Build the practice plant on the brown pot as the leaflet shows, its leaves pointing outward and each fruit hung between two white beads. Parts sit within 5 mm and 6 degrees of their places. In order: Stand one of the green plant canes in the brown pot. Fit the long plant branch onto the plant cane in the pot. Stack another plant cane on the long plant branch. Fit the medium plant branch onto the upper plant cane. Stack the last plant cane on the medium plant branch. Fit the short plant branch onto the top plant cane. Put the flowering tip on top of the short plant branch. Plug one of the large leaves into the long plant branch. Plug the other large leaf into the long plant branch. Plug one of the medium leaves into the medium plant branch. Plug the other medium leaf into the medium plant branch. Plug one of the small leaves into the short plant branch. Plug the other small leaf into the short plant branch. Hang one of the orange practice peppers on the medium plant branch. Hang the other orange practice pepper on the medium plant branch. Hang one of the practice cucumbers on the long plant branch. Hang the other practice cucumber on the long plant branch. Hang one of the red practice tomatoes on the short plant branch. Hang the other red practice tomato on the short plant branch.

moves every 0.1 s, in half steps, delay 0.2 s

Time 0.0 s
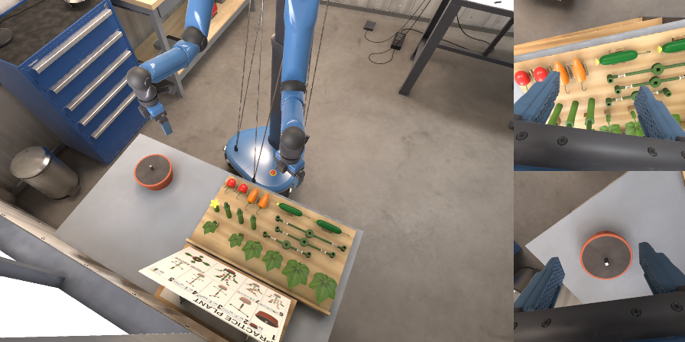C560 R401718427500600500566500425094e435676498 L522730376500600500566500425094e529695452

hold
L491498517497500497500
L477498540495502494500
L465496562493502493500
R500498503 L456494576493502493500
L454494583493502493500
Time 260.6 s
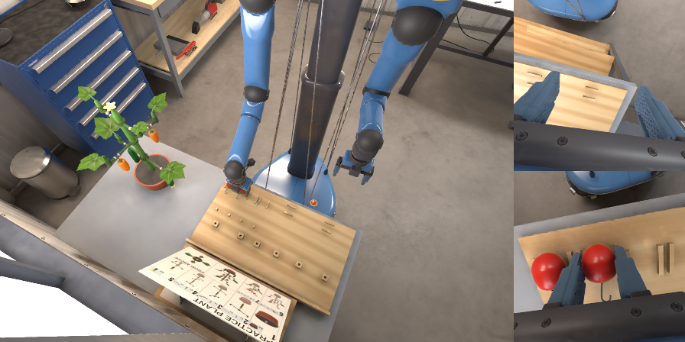C560 R478783388508599515590499455038e494701453 L580735377500600500593500464094e607697449

hold
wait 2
R500490500
R500480500
R500468500
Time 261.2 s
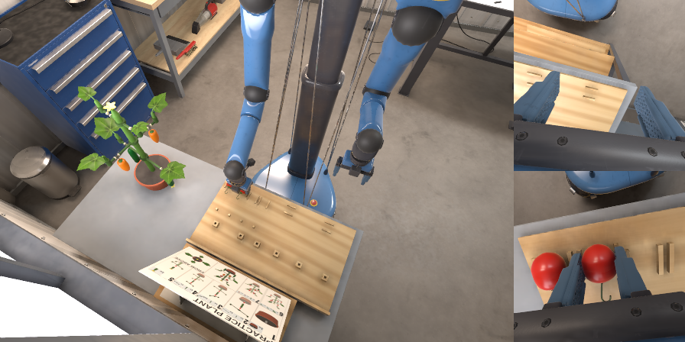C560 R478782388508599515590499455038e494701454 L580735377500600500593500464094e607697449

R499458501499502501500
R494456503497510511500
R490460501496518523500
R486460502495520527500
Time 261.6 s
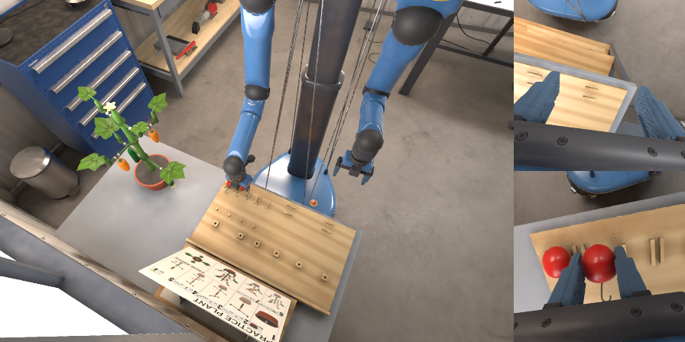C560 R478774388505599513588502452038e495702457 L580735377500600500593500464094e607697449

R481458504493520528500
R477458505492522529500
R473458506493522531500
R469458507495522530500
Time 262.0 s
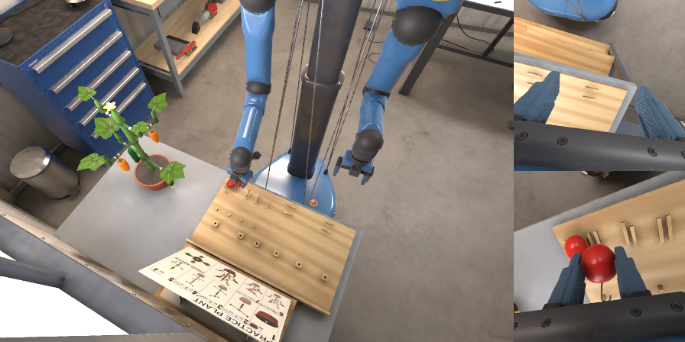C560 R474764389485599508577517438038e497702463 L580735377500600500593500464094e607697449

R466460510493522528500
R463460510493520528500
R460458513493522528500
R457456513493522528500
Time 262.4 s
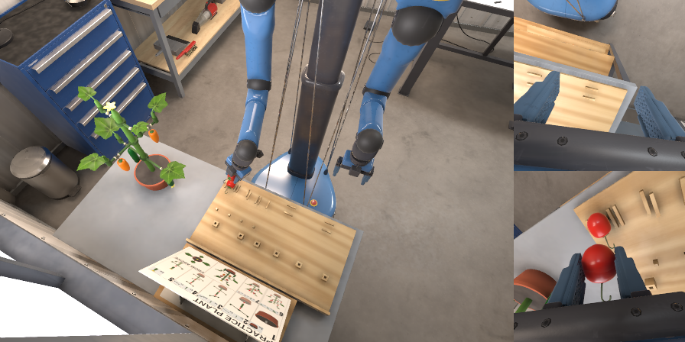C560 R466755391466594507561528426038e497701466 L580735377500600500593500464094e607697449

R454456512493522528500
R451456512493522528500
R450454514493522528500
R447452514493522531500
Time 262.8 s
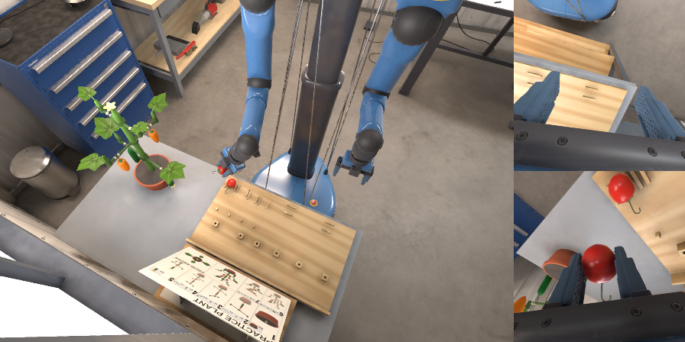C560 R456746394448585510540534415038e497701467 L580735377500600500593500464094e607697449

R444450514493522531500
R443448515493522528500
R440446518493522528500
R437444520493522528500
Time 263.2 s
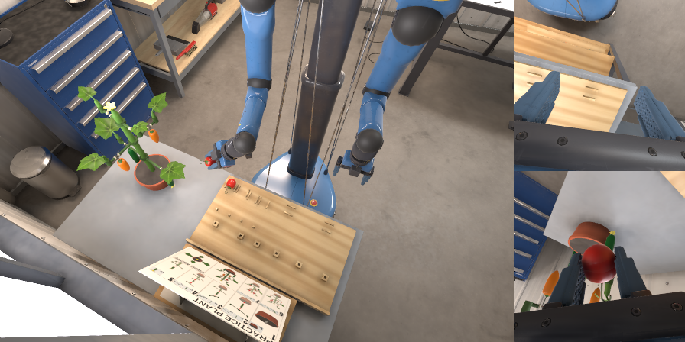C560 R444735397433573516517536408038e497701466 L580735377500600500593500464094e607697449

R437440520493522528500
R434438520493522528500
R433438519493522528500
R430440519495522530500
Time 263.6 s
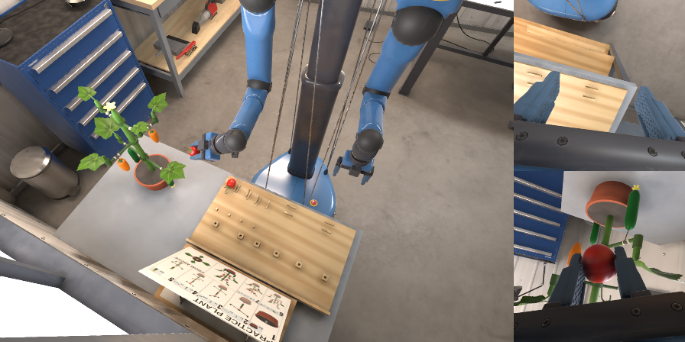C560 R430722401423559525494532405038e497702463 L580735377500600500593500464094e607697449

R429442517495522530500
R429444514493522528500
R427448510492522529500
R428454504493522531500
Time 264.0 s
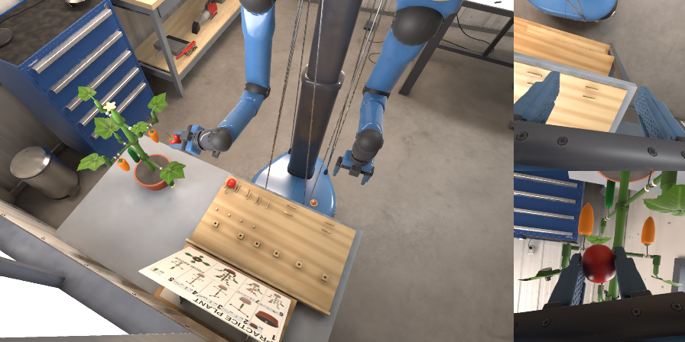C560 R414709405417543536472524407038e494701456 L580735377500600500593500464094e607697449

R429460497495522530500
R432466489493520528500
R438474484495518527500
R448482483495516521500
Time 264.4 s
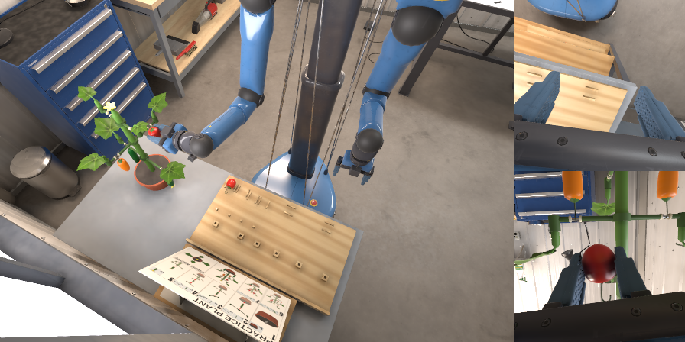C560 R398700405417526549452510413038e487700445 L580735377500600500593500464094e607697449

R462486486495512518500
R481492491
hold
R501500501500500500500
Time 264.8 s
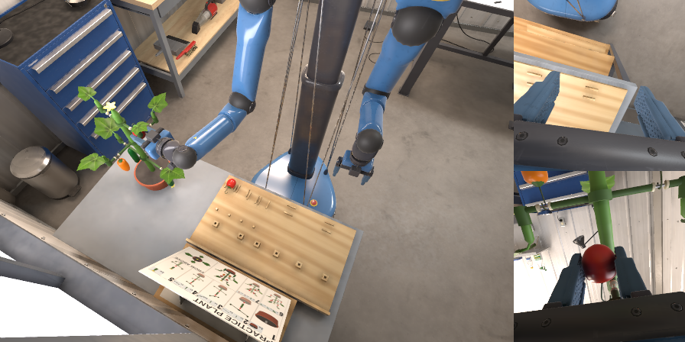C560 R390697402419517556444501417038e481697436 L580735377500600500593500464094e607697449

hold
hold
R499504496
R496506493500502500500
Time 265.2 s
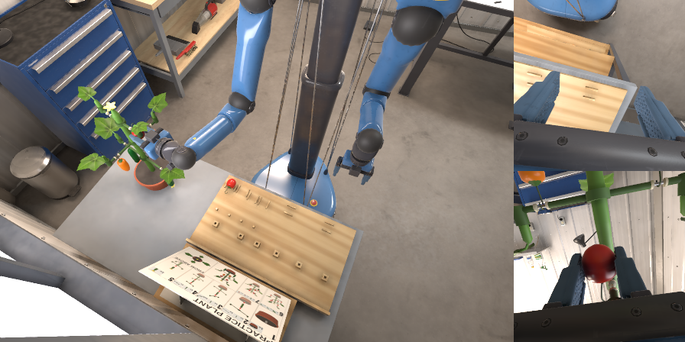C560 R390697403419517556444501417038e481697437 L580735377500600500593500464094e607697449

R495508491
R495508491
R497510494
R499510499
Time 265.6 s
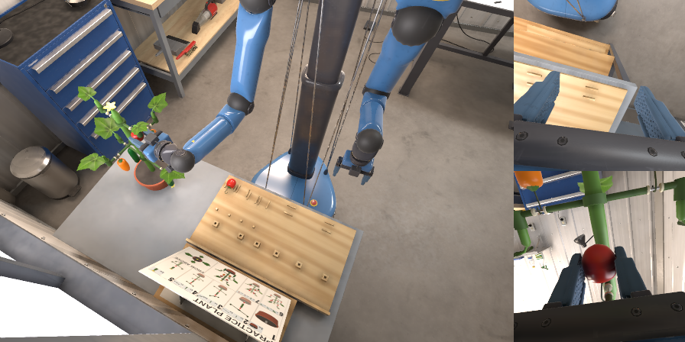C560 R389698401419517557443501418038e480696435 L580735377500600500593500464094e607697449

R500508500
R500506500
hold
hold
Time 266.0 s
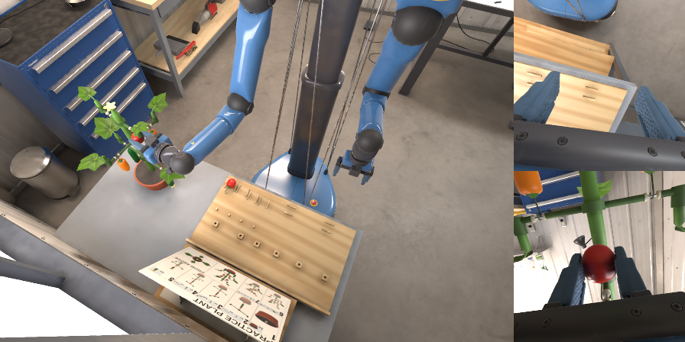C560 R389700400419517556443501418038e479696434 L580735377500600500593500464094e607697449

hold
R500500500499500501511
hold
hold
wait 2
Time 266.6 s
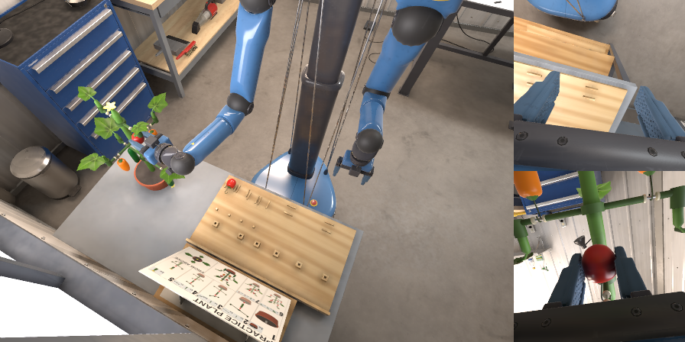C560 R389701400419517556443500418045e479696434 L580735377500600500593500464094e607697449

hold
hold
hold
R507498496
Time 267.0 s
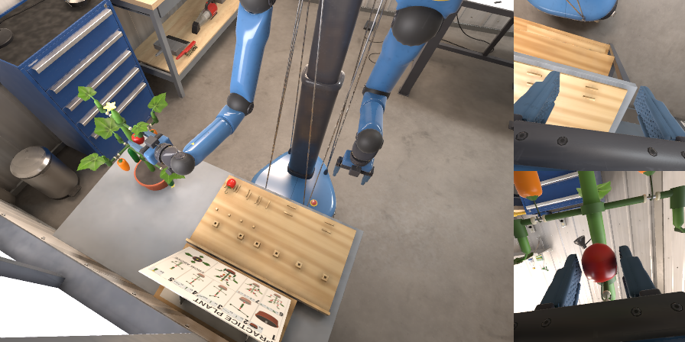C560 R389701400419517556443500418049e480696434 L580735377500600500593500464094e607697449

R517496489
R529492481
R536492474501498499500
R532496476505490487500
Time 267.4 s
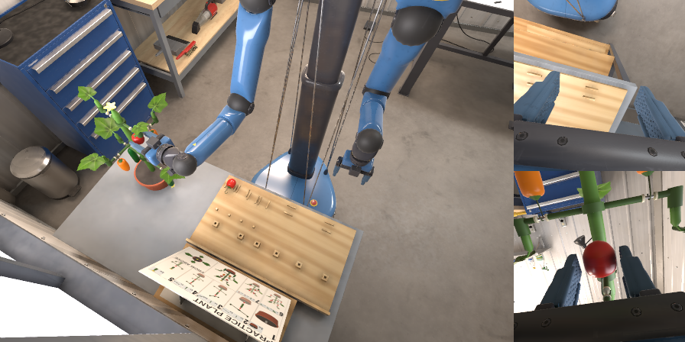C560 R392700398419517556443500418049e481696434 L580735377500600500593500464094e607697449

R525500483506484478500
R522504488507480472500
R522506488507478472497
R524506488507478472500
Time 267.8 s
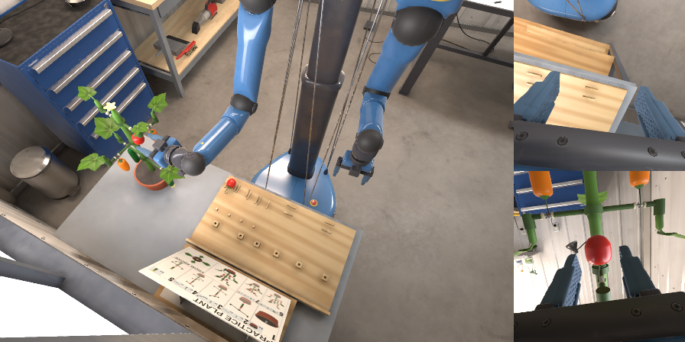C560 R399700393416527548453511412049e484697436 L580735377500600500593500464094e607697449

R526506487508480471500
R526508487508480471500
R526508487507478472500
R529510490507478472500
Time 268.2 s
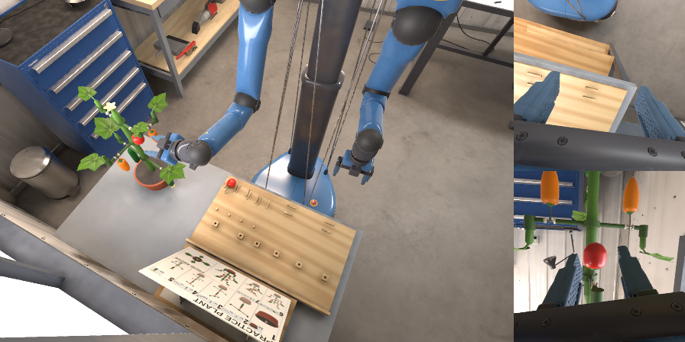C560 R404701391417543536472525407046e486698439 L580735377500600500593500464094e607697449

R530512491507480472500
R531514493507480472500
R533516494507478472500
R536520494507478472500
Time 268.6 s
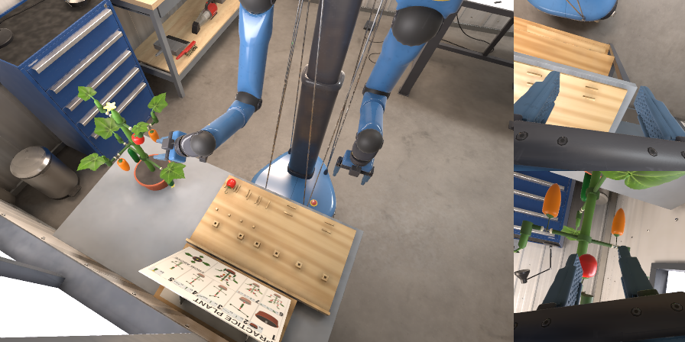C560 R411704389423558526494533406046e487699441 L580735377500600500593500464094e607697449

R538522497507478472500
R541526497505478470500
R543532499505480470500
R547538500507480472500
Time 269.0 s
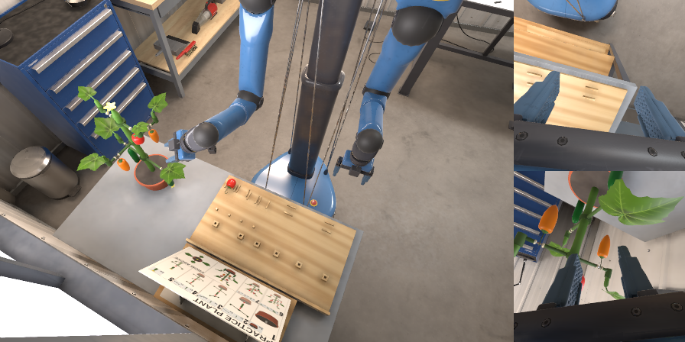C560 R419709388434573516518537409046e489700444 L580735377500600500593500464094e607697449

R551544502507478472500
R555552503507478472500
R556558505507478472500
R559568505508478471500
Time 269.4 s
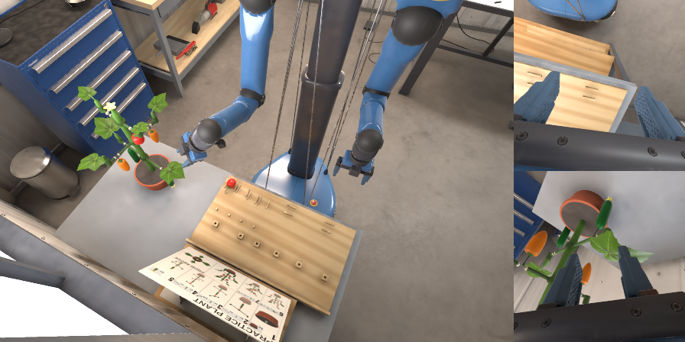C560 R430719388448585511540535416046e491701449 L580735377500600500593500464094e607697449

R559576505507478469500
R558582506505478470500
R558586509507478472500
R556588511507478472500
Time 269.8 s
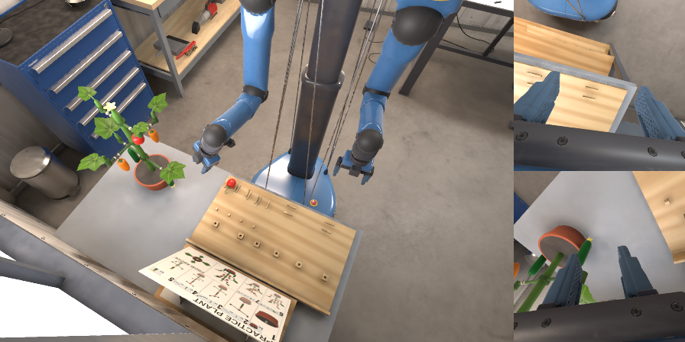C560 R444736389467594508561528426046e494701455 L580735377500600500593500464094e607697449

R552586509507478472500
R546582509507478472500
R544578509507478472500
R539572510507480472500
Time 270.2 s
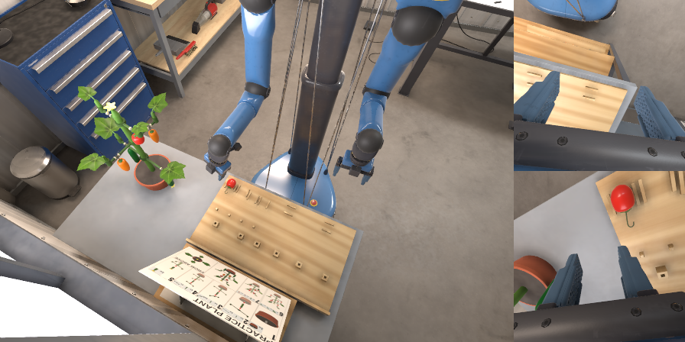C560 R455755391486598510578517439046e495702458 L580735377500600500593500464094e607697449

R532562508507480472500
R528550507505482476500
R521538505503486483500
R511518503502494490500
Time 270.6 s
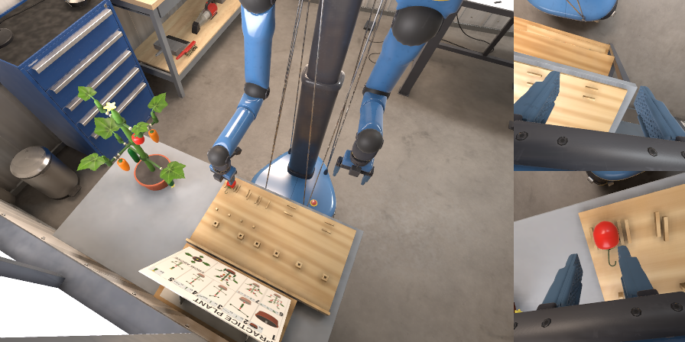C560 R463769393504599514588503453046e494701456 L580735377500600500593500464094e607697449

R503504500
R500500500500500500500
hold
R501502501
R503516503
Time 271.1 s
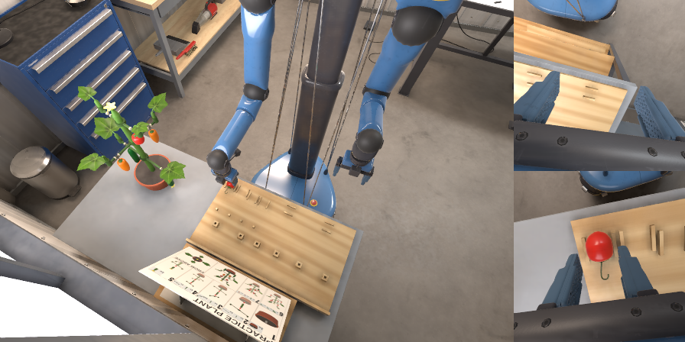C560 R464772393508599515589500455046e494701455 L580735377500600500593500464094e607697449

R503530506
R503538506
R503540506
R503532506
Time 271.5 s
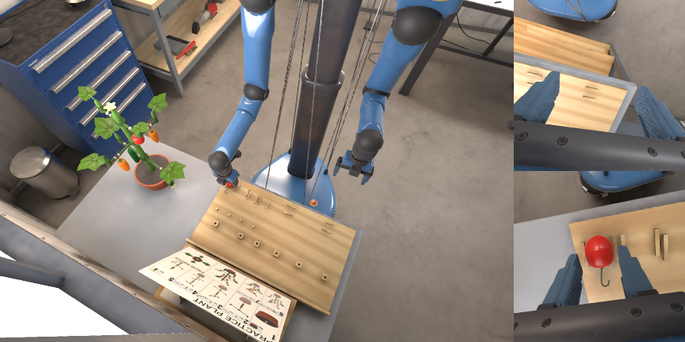C560 R465777394508598516589500455046e494701455 L580735377500600500593500464094e607697449

R503520503
R501508501
hold
hold
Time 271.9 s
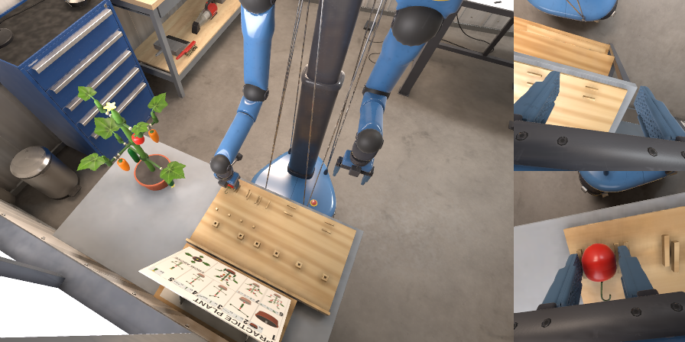C560 R465783395508599515589500455046e494701455 L580735377500600500593500464094e607697449

R500500500500500500460
R500500500500500500460
R500500500500500500460
R500500500500500500460
hold
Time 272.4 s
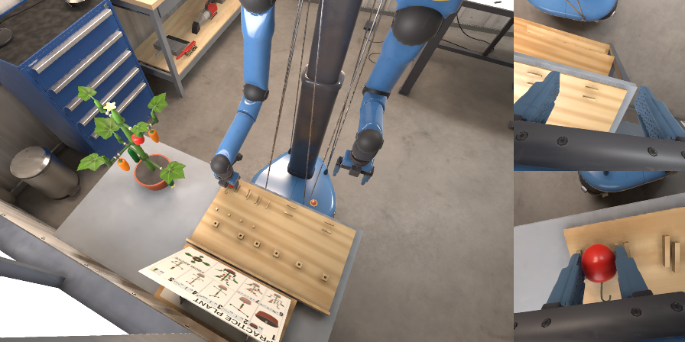C560 R465783395508599515589500455038e494701455 L580735377500600500593500464094e607697449

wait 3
R500490500
R500480500
R501468501
R500456500499500499500
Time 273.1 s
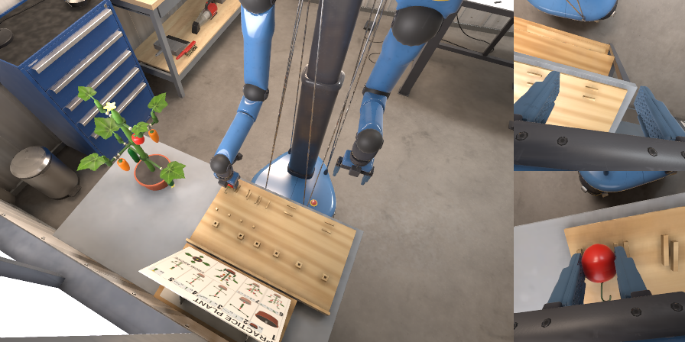C560 R465781395507599515589500455038e494701456 L580735377500600500593500464094e607697449

R502440496487492495500
R502428493478482494500
R503424492473478492500
R502424490473478492500
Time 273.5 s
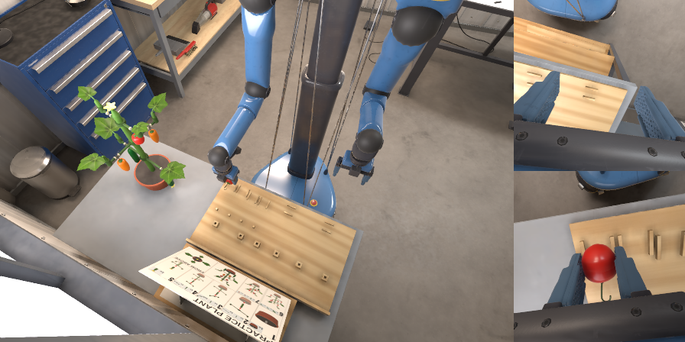C560 R465768394509599507592494461038e496702461 L580735377500600500593500464094e607697449

R503424489473478492500
R502424487471478492500
R503426486471478492500
R502426485472480490500
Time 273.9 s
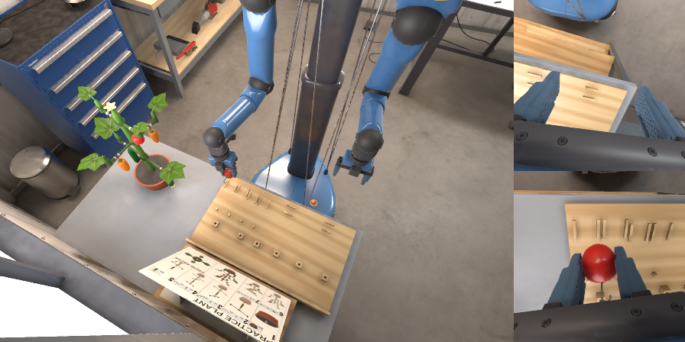C560 R466751392516598488596482480038e500701466 L580735377500600500593500464094e607697449

R503426483472480490500
R504426480471480492500
R505428479471480492500
R508432479471480492500
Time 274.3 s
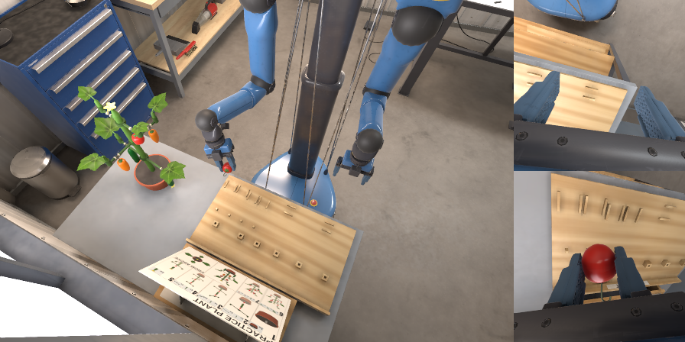C560 R467734388525592470596474500038e501701466 L580735377500600500593500464094e607697449

R511436479471480492500
R512436481471480492500
R515438484471480492500
R516440488471480492500
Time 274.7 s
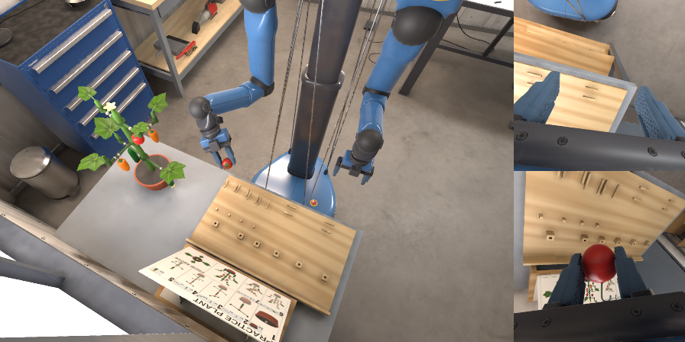C560 R469720384536582455593470521038e499701464 L580735377500600500593500464094e607697449

R519442491471482492500
R520444492471482492500
R521446494471480492500
R523446498471480492500
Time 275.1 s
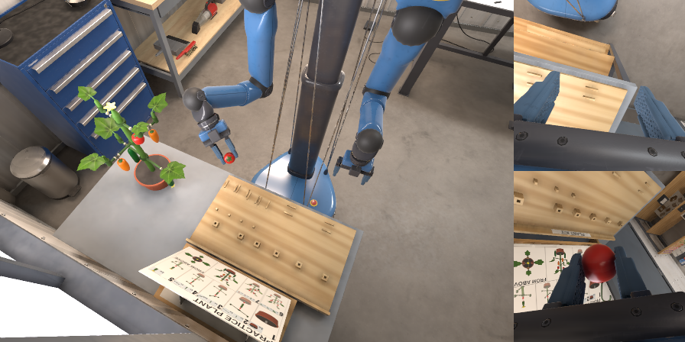C560 R473707381548568444587472540038e498702462 L580735377500600500593500464094e607697449

R524448499471482492500
R525450501469482490500
R525450504469480490500
R525450504471480492500
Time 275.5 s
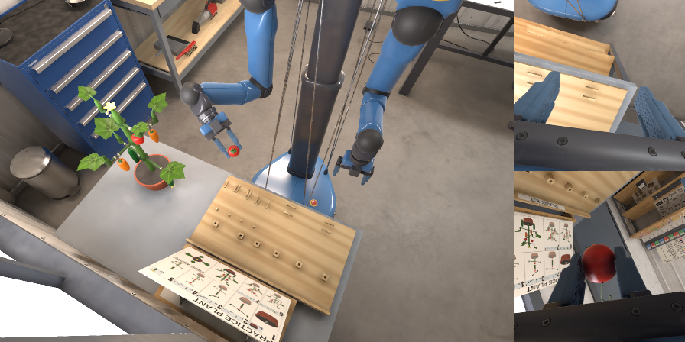C560 R478695381560551438578478558038e498702462 L580735377500600500593500464094e607697449

R525452504471482492500
R527454505471482492500
R527456505471482492500
R527460505473482492500
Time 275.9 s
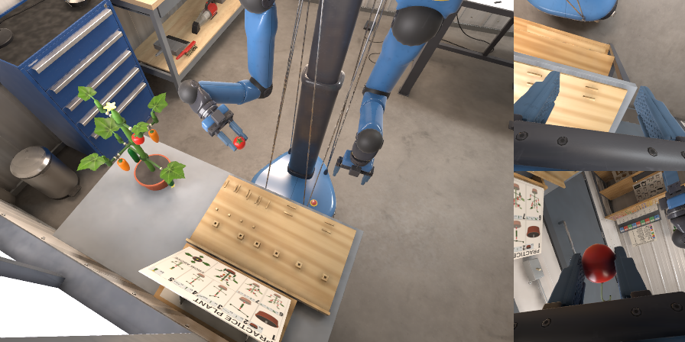C560 R484685382571533438568489573038e498702462 L580735377500600500593500464094e607697449

R524466505476484492500
R518474502480488494500
R511488500
R503496500497498500500
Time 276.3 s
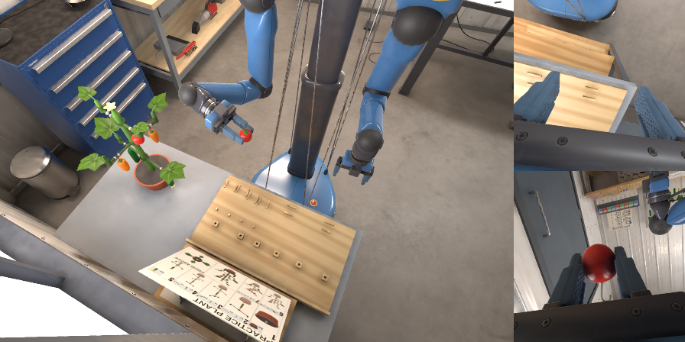C560 R489677383580518443558500581038e498702462 L580735377500600500593500464094e607697449

hold
hold
hold
hold
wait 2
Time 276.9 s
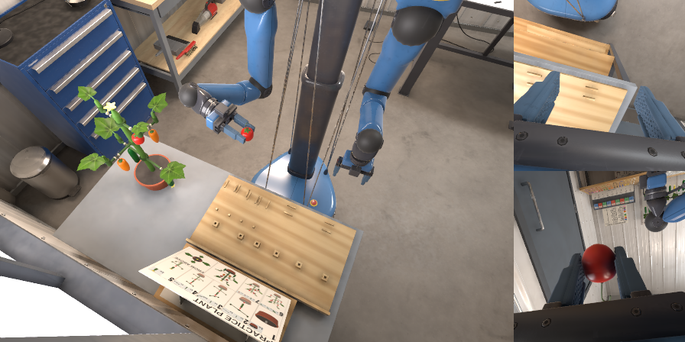C560 R489677383580518443558501582038e498702462 L580735377500600500593500464094e607697449

hold
B500499500
B499496500
B499490500
B499485500
B498480500
B497475500
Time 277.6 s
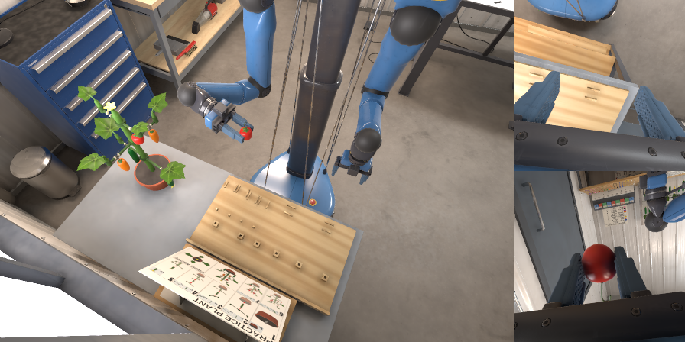C560 R487677384580518443558501582038e494702464 L577735378499600500593501464094e604697450

B497470500
L499498501 B497467499
R499500501 B497463499
B496459499
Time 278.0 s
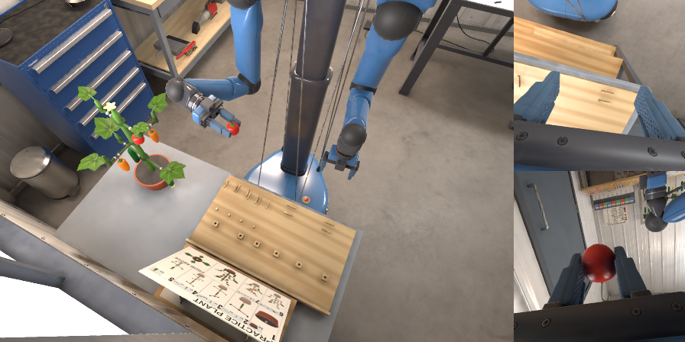C560 R474677391580518443558501582038e483702469 L565735384500600500593500464094e592697456

B496456499
B496453499
B496450500
B495449500
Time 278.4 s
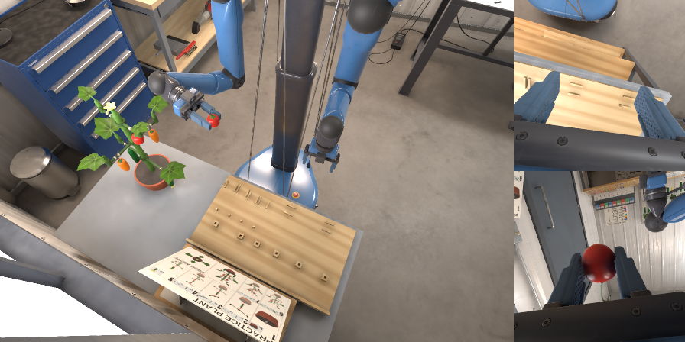C560 R457677399580518443558501581038e466702478 L547735392500600500593500464094e575697464

B495447499
B495446499
B495445499
B495446499
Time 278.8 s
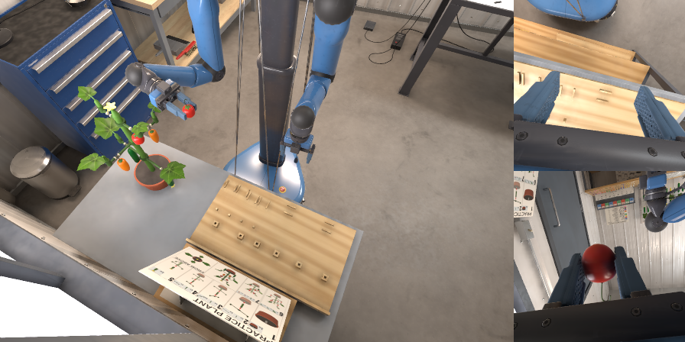C560 R436677410580518443558501581038e445702489 L526735403500600500593500464094e554697475

B495446499
B495447499
B495448499
B495450499
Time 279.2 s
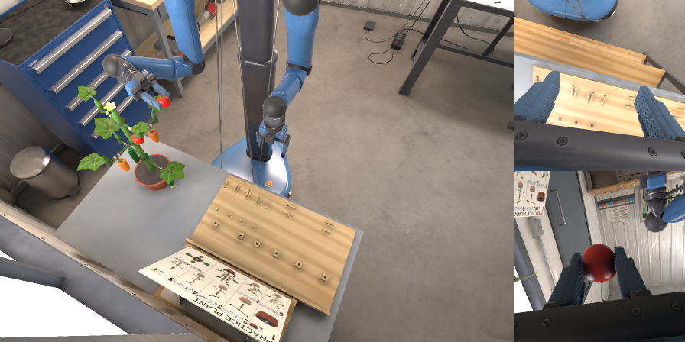C560 R414677421580518442558501581038e423702500 L504735414500600500593500463094e532697485

B495452499
B496455500
B496459500
B497463499
